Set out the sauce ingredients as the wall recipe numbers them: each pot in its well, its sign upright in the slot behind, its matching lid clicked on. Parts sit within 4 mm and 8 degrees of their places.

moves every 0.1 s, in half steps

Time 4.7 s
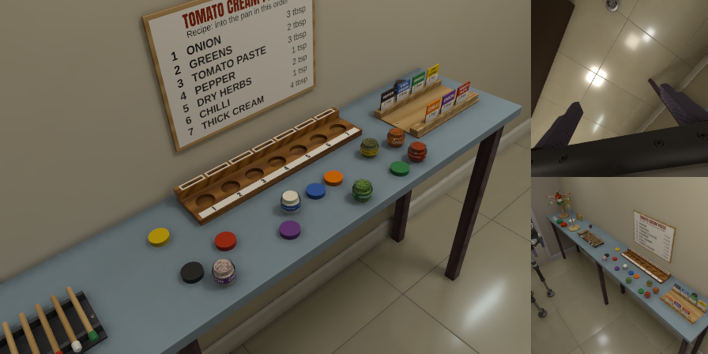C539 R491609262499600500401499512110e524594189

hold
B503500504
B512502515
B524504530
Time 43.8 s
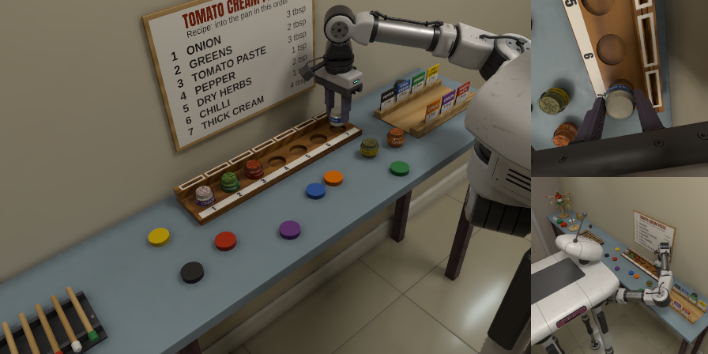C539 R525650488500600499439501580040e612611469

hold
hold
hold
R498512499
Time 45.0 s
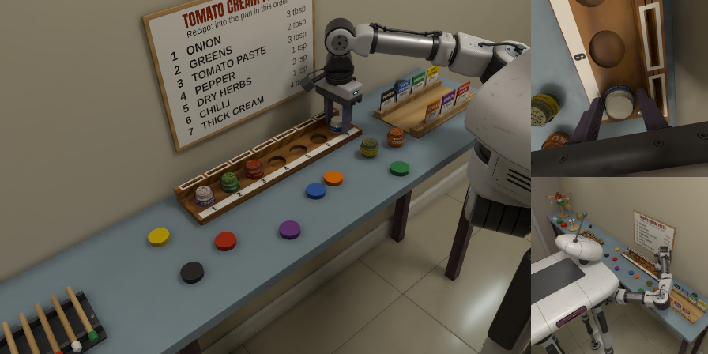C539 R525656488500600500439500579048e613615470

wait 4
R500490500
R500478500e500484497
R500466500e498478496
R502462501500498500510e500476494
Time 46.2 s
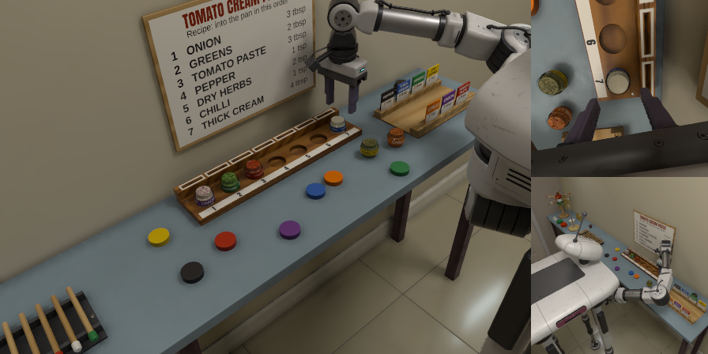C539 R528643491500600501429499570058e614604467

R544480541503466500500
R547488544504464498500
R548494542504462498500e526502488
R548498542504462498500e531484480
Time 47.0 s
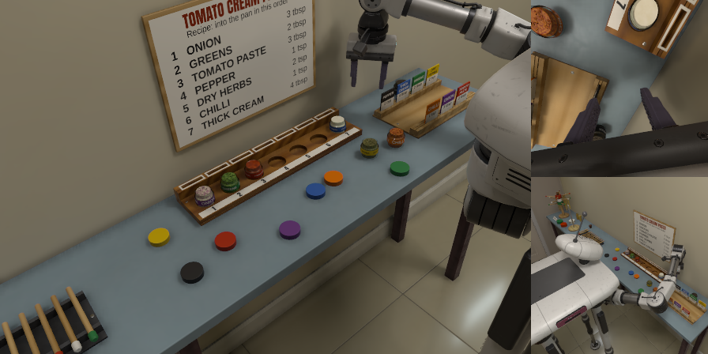C539 R547640508498600507403497524058e625605462

R545500540504460498500e519514493
R544500541504462498500
R544500541506462500500
R547502544506462500500
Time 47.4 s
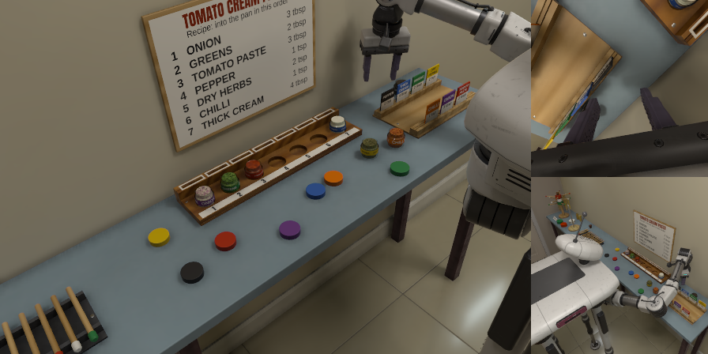C539 R555639516497600509400497500058e629609461

R549502544504462498500
R550504544504462498500e512510495
R550508546504462498500e514510493
R550514546504464498500e512514495
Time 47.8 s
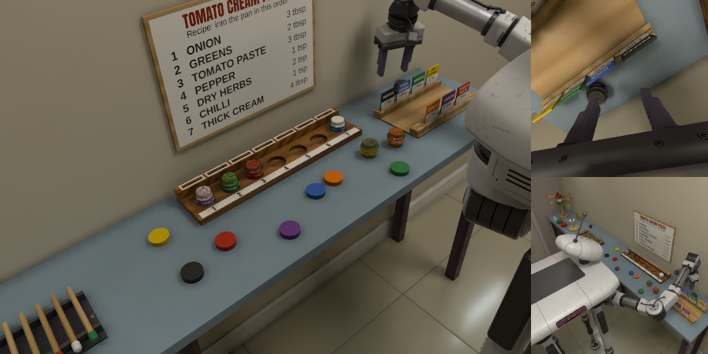C539 R566640525495599511404498472058e632612460

R544528541503470500500e513524498
R538540533503478500500e513526498
R524540521503488500500
R511534509
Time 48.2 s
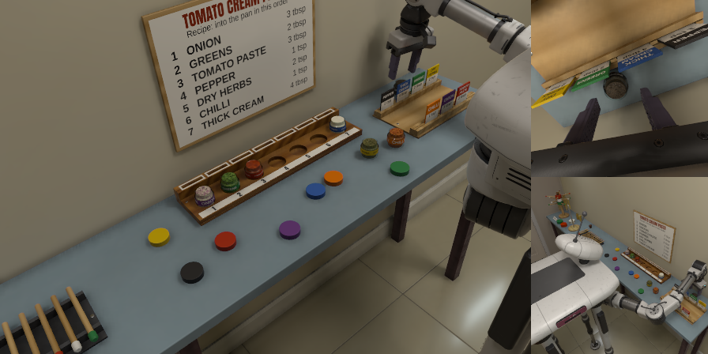C539 R575647533493599512411499454058e635617459

R502518504
hold
hold
hold
R501516498
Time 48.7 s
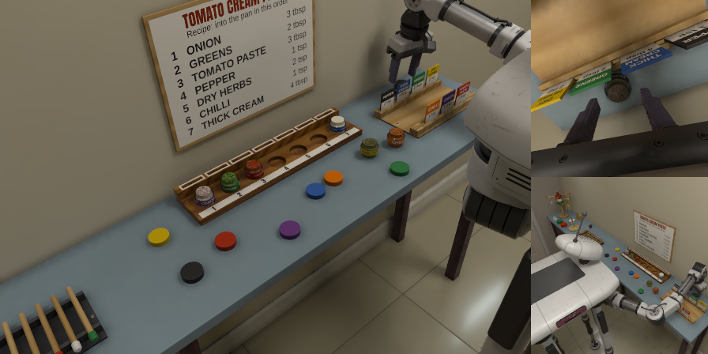C539 R575650534493599513411499454058e635618459

R501530498
R500538500
R500532500500500500460
R500522500500500500460
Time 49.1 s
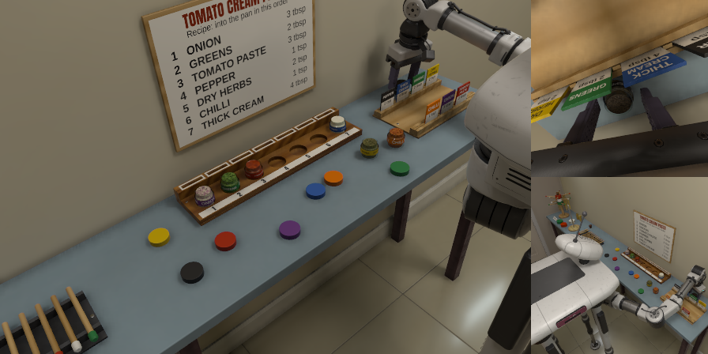C539 R575656534493599512411499454058e636622459

R500512500500500500460
hold
R500502500500500500460
R500500500500500500460
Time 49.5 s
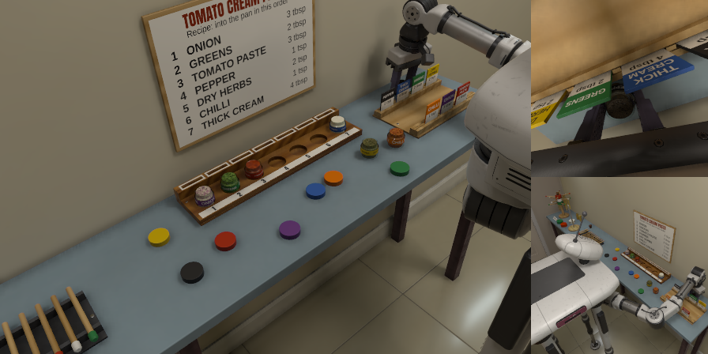C539 R575658534493599512411499454040e636623459

hold
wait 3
R500494500
R500486500500502500500e498486499
R500466500500506500500e496474499
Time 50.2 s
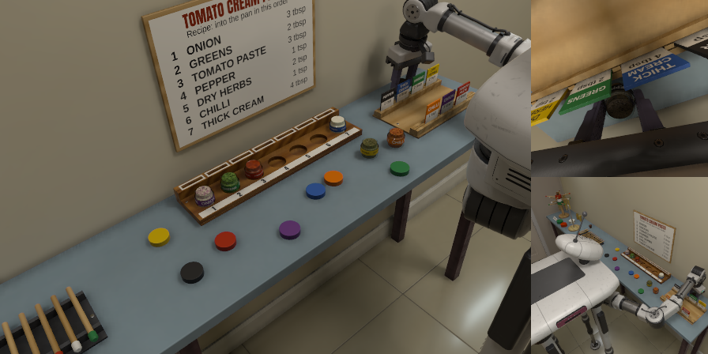C539 R575656534493599512411500455040e636622459

R498444499500514500500e492466501
R491426492500520500500e487460502
R480422483500524500500e483452501
R465434470500526500500
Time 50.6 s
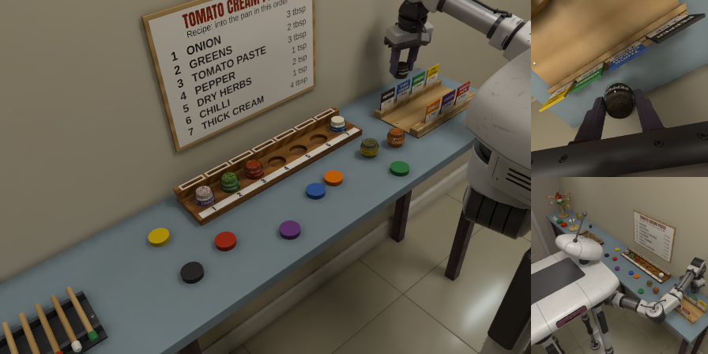C539 R573643532495599513406499466040e634614459

R451454459500526500500
R436476446500530500500
R425494437498534499500e482478505
R419506431498536499500e479482508
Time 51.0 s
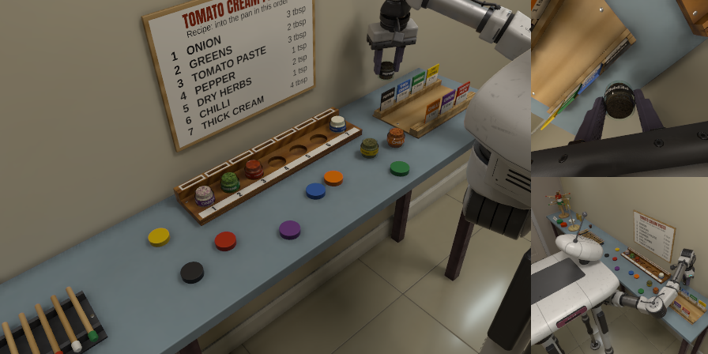C539 R559637519499599514400500490040e630608460

R418510430499538502500e474484512
R416512429499540502500e467484513
R418510430500540500500e460480515
R418510430500540500500e453478517
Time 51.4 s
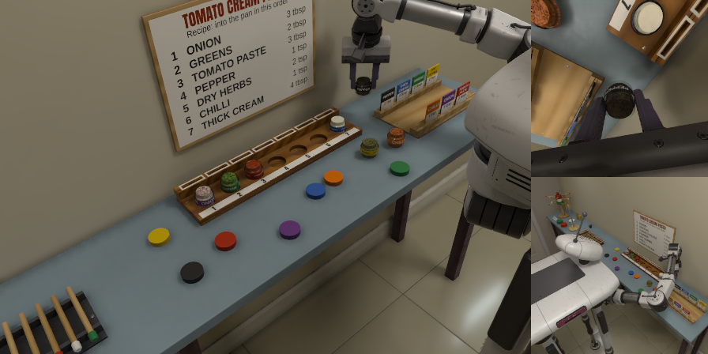C539 R541640505503599514402500518040e623604463

R418510430499540502500e447478517
R418510430499542502500e439478518
R417510427500542500500e434476517
R416510426500540500500e429476514
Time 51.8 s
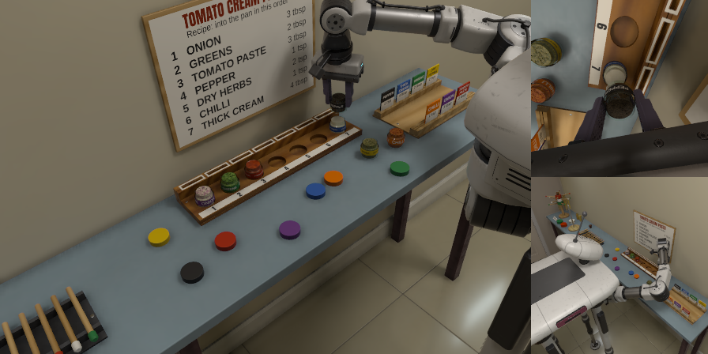C539 R524642490506599512411500547040e611600466

R413510426500540500500e423476512
R413510426499540502500e417478509
R412510425500538500500e414480507
R412512425500536500500e411484504
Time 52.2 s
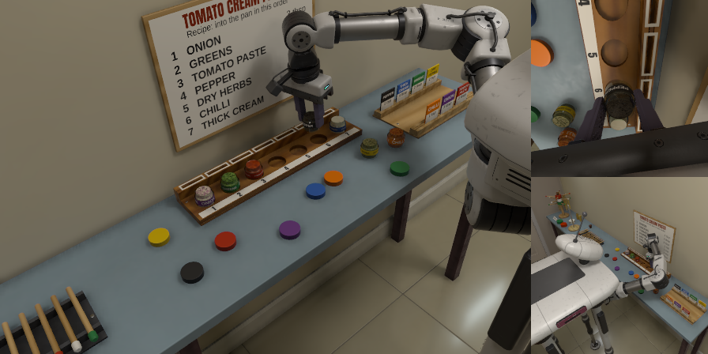C539 R506644474510599510428500569040e593595468

R412514425500532500500e408486499
R416514429499524502500e412492497
R424516435499514502500e419498495
R445520454
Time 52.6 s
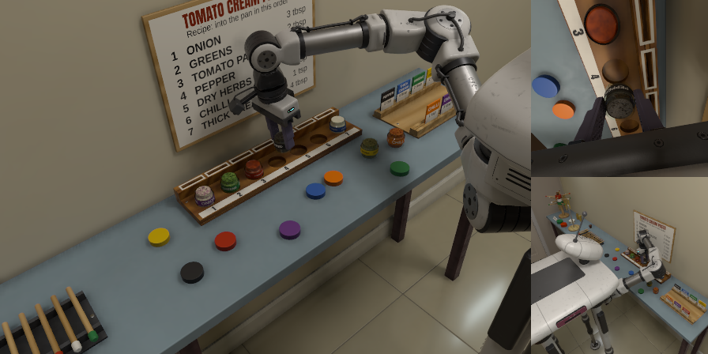C539 R489648459511599508439501579040e575593468

R468520472502502501500
R488512489
hold
hold
hold
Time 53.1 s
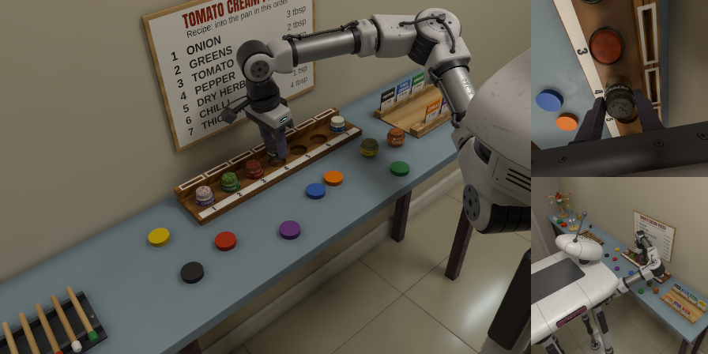C539 R487650457510599508439500579040e570594468

hold
R500512500
R500524500
R500526500
R500520500
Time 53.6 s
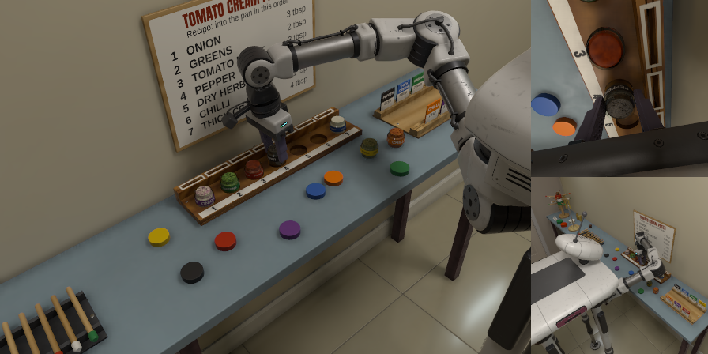C539 R487654457510599508439500579040e570596469

R500514500
R500510500500500500510
R500506500500500500508
hold
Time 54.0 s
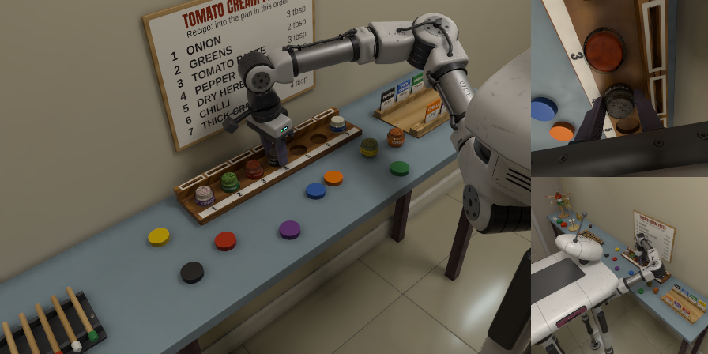C539 R487656457510599508439500579040e570597469

hold
hold
hold
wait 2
R500488500
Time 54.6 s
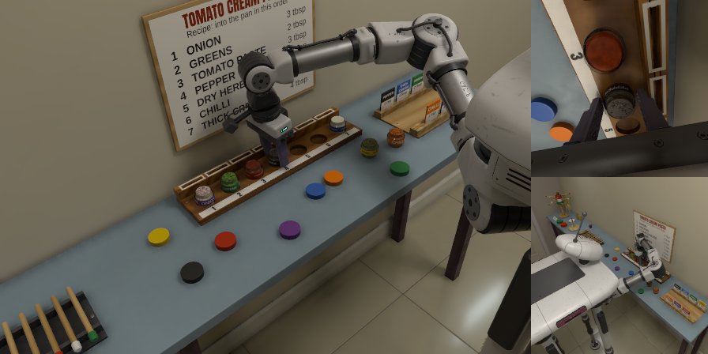C539 R487656457510599508439500579048e570597469

R500476500
R500468500
R504464501500500500510
R516460503499500502500e519478493
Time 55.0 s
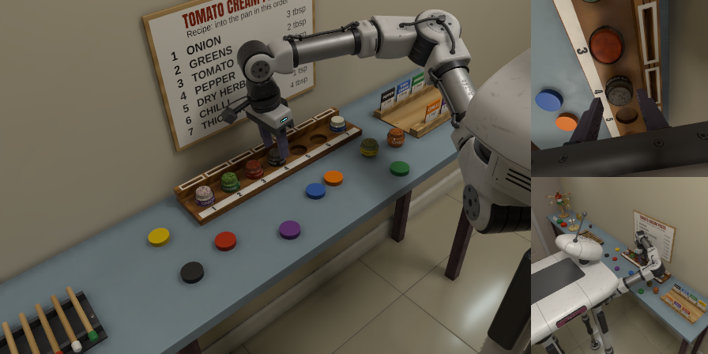C539 R487650457510599508439500579048e570595468

R536460505
R563468507497500503500
R586482509496500505500
R597492511495500506500
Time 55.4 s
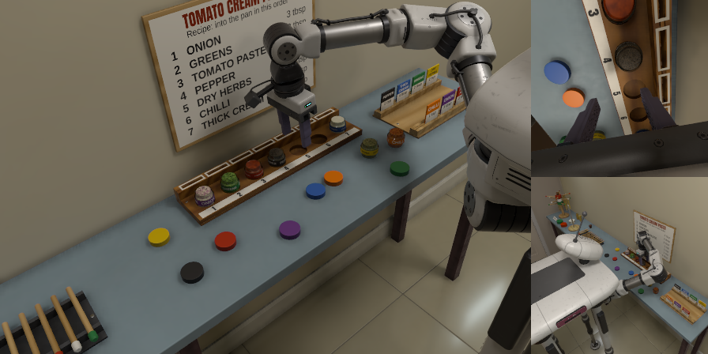C539 R501644459507600506439500579058e584592468

R600498511495500506500e613512493
R601500512493500505500e614514486
R601500512493500505500
R600502511495500506500
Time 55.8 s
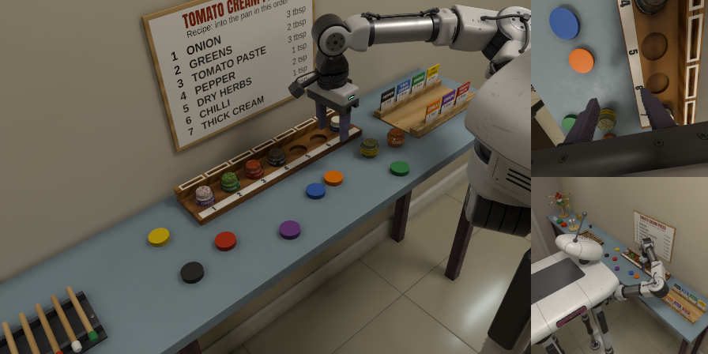C539 R522643462503600502439500579058e608595465

R599506512495500506500
R590516510
R576524508497500503500
R549526505
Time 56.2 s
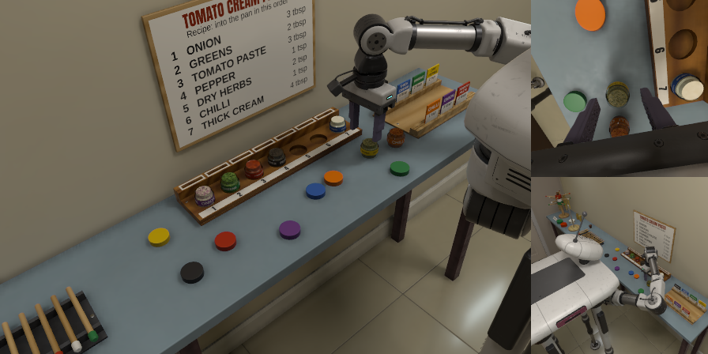C539 R540647464499600500439500579058e628603459

R523524504
R507516501
hold
hold
hold
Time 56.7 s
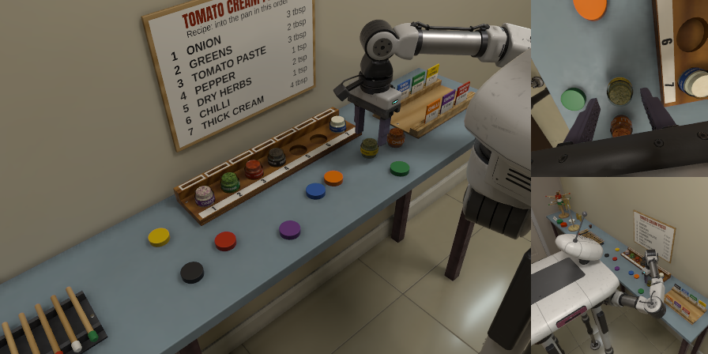C539 R541650464499600500439500579058e632606458

R499516502e501498498
R499532502
R500538500
R500534500498500499460
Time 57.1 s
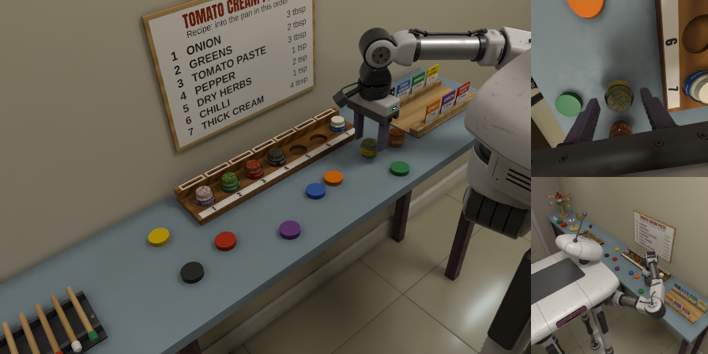C539 R541655464500600500439500579058e632607458

R500522500498500499460
R500510500500500500460
R500504500
R500502500500500500460
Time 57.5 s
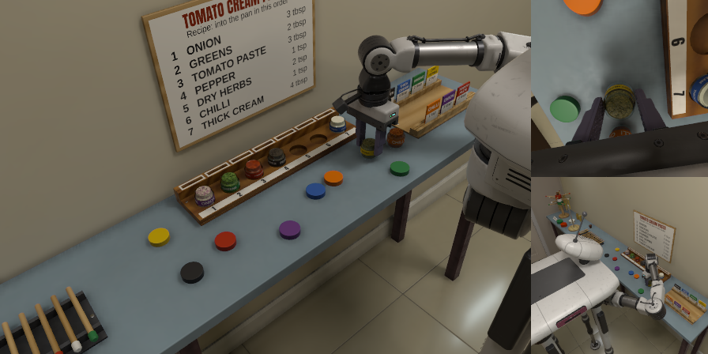C539 R541658464500600499439501579041e632609459

R500500500500500500490
R500500500500500500490
R500500500500500500490
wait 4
R500496500
R499486502
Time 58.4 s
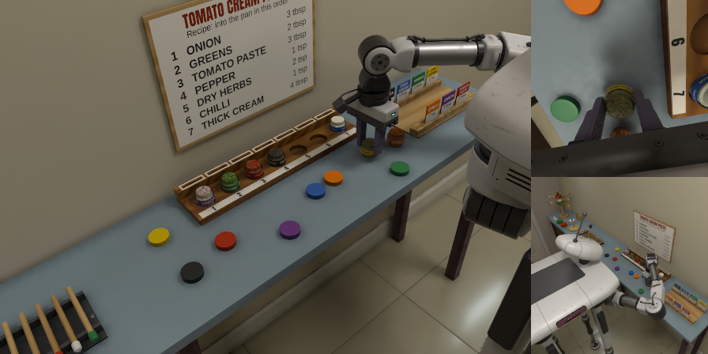C539 R541658464500600499439501579040e632609459

R494470500
R486458501
R466456502
R442462505
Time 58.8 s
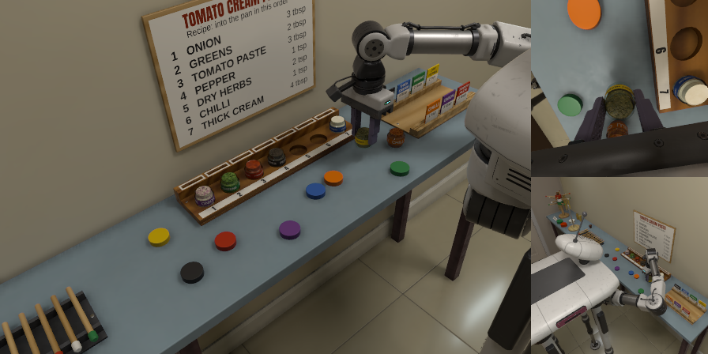C539 R538650464500600499439501579040e628605460

R417474507
R403486508
R396496509e400480532
R396502509e401484525
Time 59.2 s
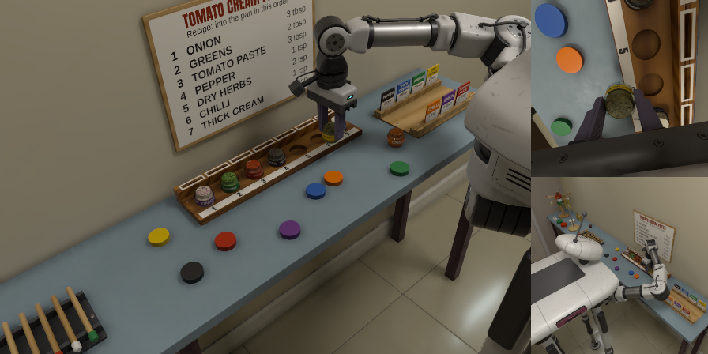C539 R516647466500600499439501579040e609600467

R401506509
R413510508
R439514505
R465516504
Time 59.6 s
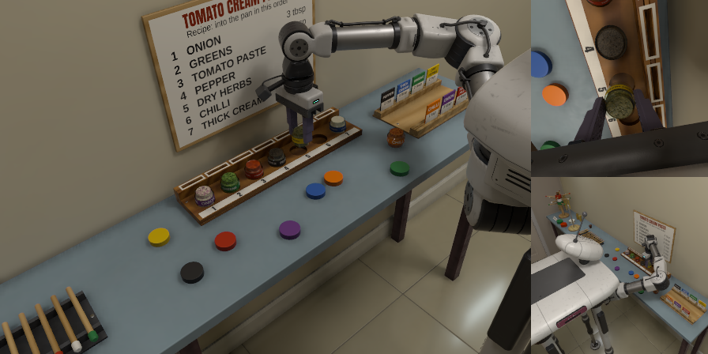C539 R500649467500600499439501579040e592600471

R486510501
hold
R500500500
hold
hold
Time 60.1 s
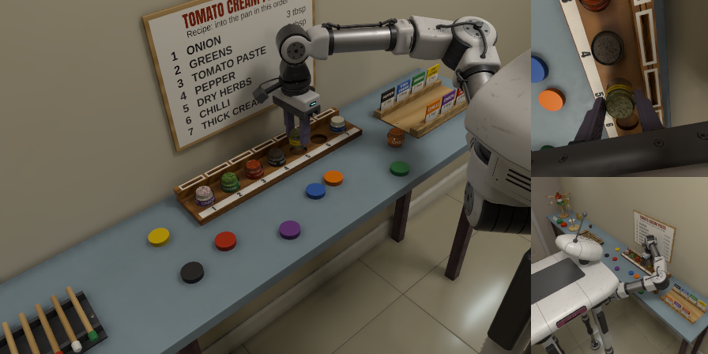C539 R499650468500600499439500579040e590601471

hold
R500512500
R500524500
R500526500
R500518500
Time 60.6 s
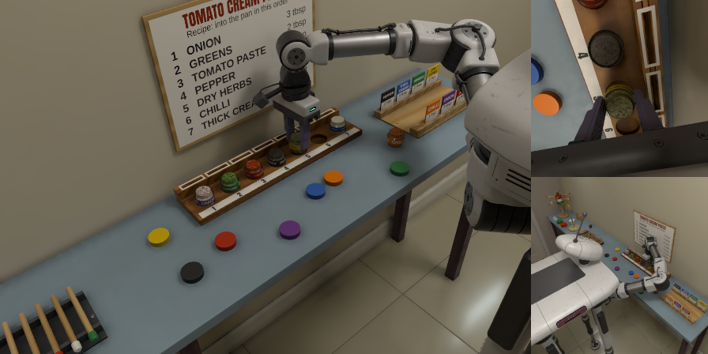C539 R499654468500600499439500579040e590603472

R501512498
R500510500500500500510
R500506500500500500508
R500502500
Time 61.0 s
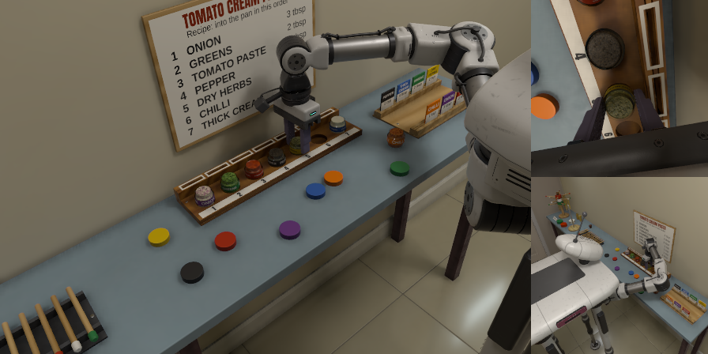C539 R499656468500600499439500579048e590604472

hold
hold
hold
hold
hold
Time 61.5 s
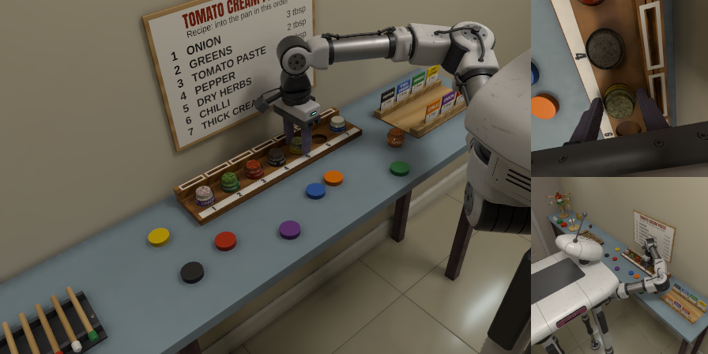C539 R499656468500600499439500579048e590604472

R500490500
R500478500e500484494
R500468500e501478493
R503464500500500500510
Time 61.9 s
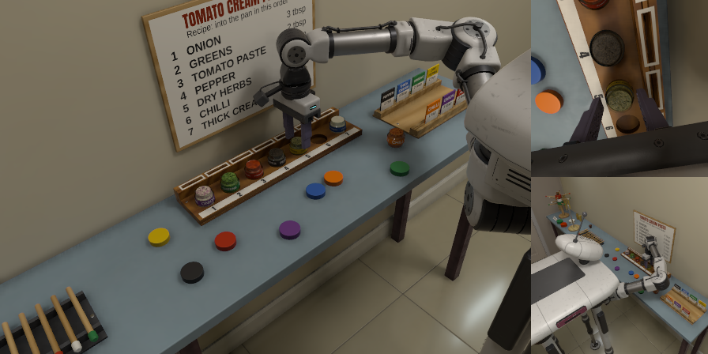C539 R499652468500600499439500579048e590601471

R517462502
R537462503
R567472506
R591484508
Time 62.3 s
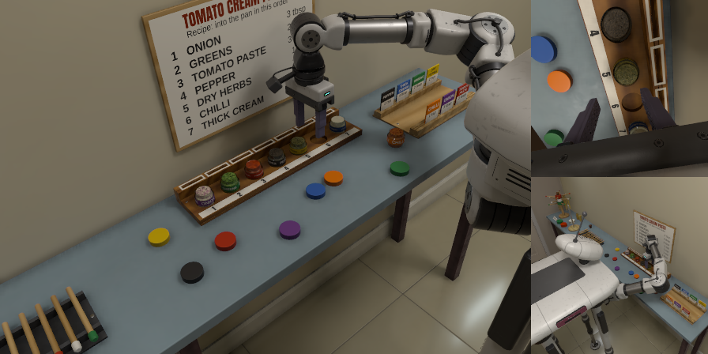C539 R509645468500600500439500579058e597599469

R603496511e601506477
R604504509e600510471
R604506509e599516467
R606506510e598522461
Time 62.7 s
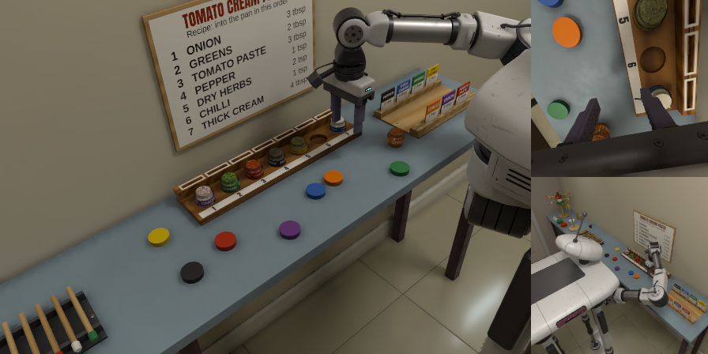C539 R531645471499600500439500579058e618601464

R606506510e595522456
R604508509
R597512508
R585514506
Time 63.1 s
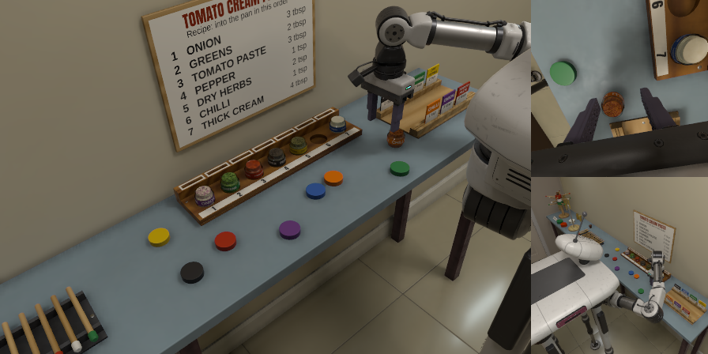C539 R552647472499600499439500579058e638607454

R560516505
R534516504
R514512502
hold
